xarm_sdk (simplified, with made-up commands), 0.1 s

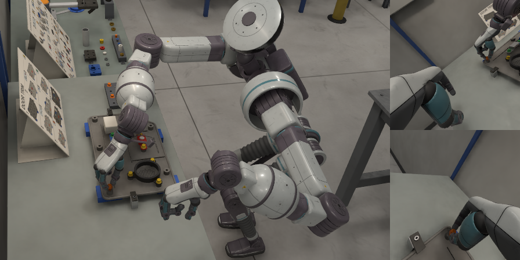R 725 415 84, 0 0 -100, 82 57 1, 1, tips 22 43 153, 24 74 155, 9 55 79. L 518 665 194, 1 -1 -100, -100 2 -1, 29, tips 22 -24 153, 22 -93 155, 9 -54 92. Base. Camera 717 1616 1348, -17 -75 -64, -98 14 10
right.set_servo_cartesian([724.9, 414.9, 83.6, 179.7, 0.0, 125.1])
right.set_gripper_position(7)
right.move_thumb(21.6, 43.4, 152.7)
right.move_index(23.8, 74.2, 154.9)
right.move_middle(9.1, 55.4, 78.7)
left.set_servo_cartesian([518.2, 664.7, 193.7, -179.4, -0.7, -91.4])
left.set_gripper_position(207)
left.move_thumb(21.6, -24.0, 153.1)
left.move_index(21.6, -92.5, 154.8)
left.move_middle(8.8, -54.2, 92.4)
base.move(0.0, 0.0, 0.0)

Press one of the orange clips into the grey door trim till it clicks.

right.set_servo_cartesian([724.8, 415.1, 74.6, 179.7, 0.0, 125.1])
right.set_gripper_position(0)
right.move_thumb(22.4, 49.3, 151.1)
right.move_index(24.9, 68.2, 153.4)
right.move_middle(9.1, 55.4, 78.6)
left.set_servo_cartesian([518.3, 664.5, 193.7, -179.4, -0.7, -91.4])
left.move_thumb(21.3, -23.7, 153.1)
left.move_index(21.6, -92.1, 154.1)
left.move_middle(8.8, -54.3, 92.6)
